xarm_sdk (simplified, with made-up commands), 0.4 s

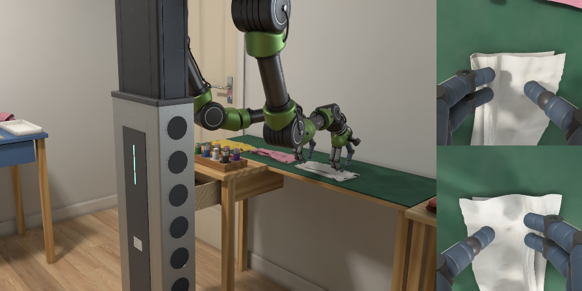R 669 -85 829, 17 0 -99, -99 3 -17, 29, tips 0 -24 145, 12 23 146, -12 23 146. L 668 98 824, 17 0 -99, 99 3 17, 30, tips 0 24 145, 12 -23 146, -12 -23 146. Base. Camera -799 -1122 1337, 62 75 -24, 77 -64 0
right.set_servo_cartesian([668.9, -85.2, 829.2, -170.3, 0.2, -91.6])
right.set_gripper_position(199)
right.move_thumb(0.0, -23.7, 145.3)
right.move_index(11.5, 23.1, 146.2)
right.move_middle(-11.5, 22.7, 146.3)
left.set_servo_cartesian([667.9, 98.4, 824.1, 170.4, 0.3, 91.8])
left.set_gripper_position(201)
left.move_thumb(0.0, 24.0, 145.1)
left.move_index(11.5, -22.6, 146.2)
left.move_middle(-11.5, -23.2, 146.2)
base.move(0.0, 0.0, 0.0)

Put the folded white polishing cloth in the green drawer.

right.set_servo_cartesian([632.9, -81.9, 828.0, -178.5, -0.1, -91.6])
right.set_gripper_position(215)
right.move_thumb(0.0, -25.0, 145.6)
right.move_index(11.5, 23.5, 146.3)
right.move_middle(-11.5, 23.4, 146.4)
left.set_servo_cartesian([640.5, 94.6, 825.6, 178.6, 0.2, 91.8])
left.set_gripper_position(216)
left.move_thumb(0.0, 25.4, 145.5)
left.move_index(11.5, -23.7, 146.5)
left.move_middle(-11.5, -23.9, 146.5)
base.move(0.0, 0.1, 0.0)
